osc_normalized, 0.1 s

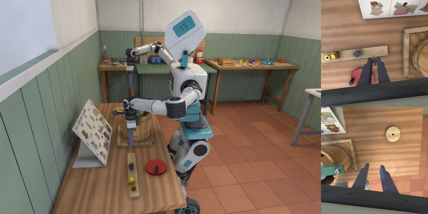R 433 -246 300, 0 -1 -100, -15 -99 0, 34. L 403 314 135, 1 0 -100, 14 -99 0, 14. Base. Camera 323 1286 823, -8 -90 -42, -100 7 4

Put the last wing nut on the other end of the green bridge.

[-0.035, 0.143, -0.008, 0.006, -0.002, -0.102, 0.46, -0.012, -0.080, 0.122, 0.000, 0.000, 0.000, 1.00, 0.000, 0.000, 0.000]
